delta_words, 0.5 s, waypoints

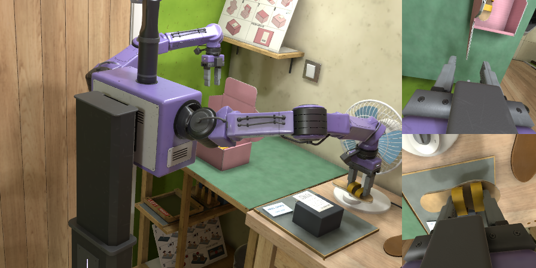R 596 721 1393, 6 100 5, 62 0 -79, 50. L 107 592 2022, 7 99 -12, -76 -3 -64, 47. Base. Camera 864, 4 38 92, 100 -10 0

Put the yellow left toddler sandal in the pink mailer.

R left 152 up 15 away 120 tipaway 0 close 10 L right 2 down 1 tipaway 0 B500500500
